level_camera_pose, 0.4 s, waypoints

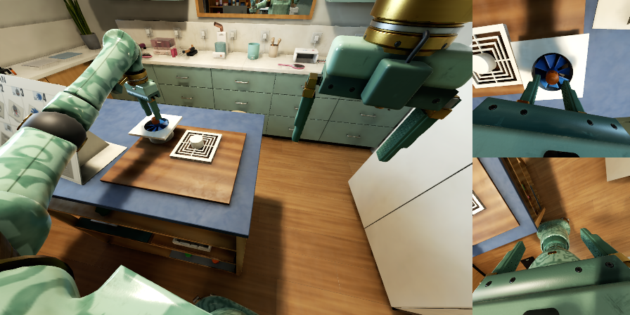R 154 154 179, 0 100 0, 94 0 -35, 110. L -317 324 531, 1 100 0, -86 1 51, 43. Base. Camera 1262, 0 73 69, 100 0 0
R538539295500600500594500465110 L421581383501600500414501551043 B500500500

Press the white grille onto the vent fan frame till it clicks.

L438579376501600499414502551064
